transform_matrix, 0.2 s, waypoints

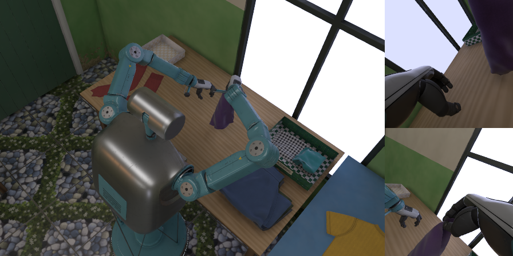R 548 -26 363, 14 37 -92, 92 29 26, 0, tips 14 43 122, 21 55 124, 5 53 123. L 624 158 102, 15 -9 -98, -85 50 -18, 40, tips 15 -19 124, 21 -74 126, 4 -74 125. Base. Camera -347 -609 1538, 43 38 -82, 69 -72 3
right matrix: -0.363 0.921 0.143 0.548 0.883 0.291 0.369 -0.026 0.298 0.260 -0.919 0.363; gripper: 0.000; thumb: 0.014 0.043 0.122; index: 0.021 0.055 0.124; middle: 0.005 0.053 0.123
left matrix: -0.510 -0.847 0.149 0.624 -0.860 0.501 -0.093 0.158 0.004 -0.175 -0.985 0.102; gripper: 0.040; thumb: 0.015 -0.019 0.124; index: 0.021 -0.074 0.126; middle: 0.004 -0.074 0.125
base: 0.000 0.000 0.000

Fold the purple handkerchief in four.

right matrix: -0.361 0.923 0.134 0.549 0.883 0.292 0.367 -0.026 0.300 0.251 -0.920 0.363; gripper: 0.001; thumb: 0.017 0.057 0.116; index: 0.020 0.044 0.120; middle: 0.005 0.050 0.122
left gripper: 0.039; index: 0.021 -0.074 0.125; middle: 0.004 -0.073 0.125
base: 0.000 -0.001 0.000
